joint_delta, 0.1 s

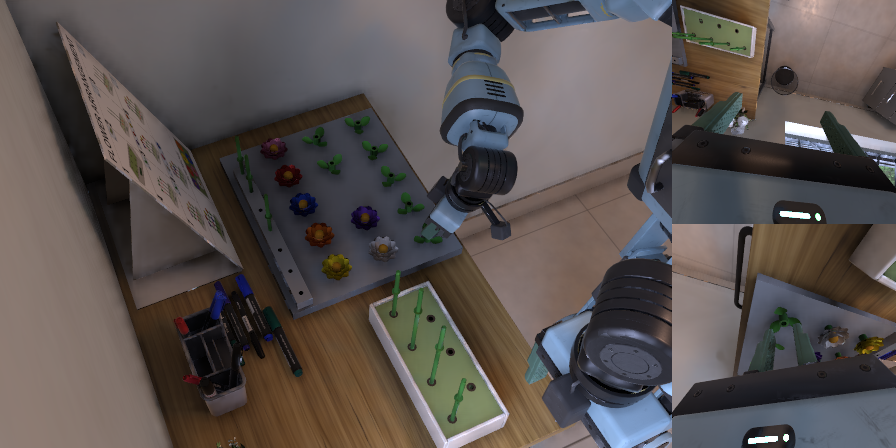R joints 46 52 -73 120 32 -94 123, 337 -286 68, 19 -28 -94, 83 55 0, 26. L joints 119 35 -90 83 -75 103 -130, 501 208 466, 0 0 -100, 0 100 0, 110. Torso joints 508. Base. Camera 812 362 1178, -24 -53 -81, -91 41 -1

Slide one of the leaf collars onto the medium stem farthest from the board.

R498498499493498505497495 B500500500
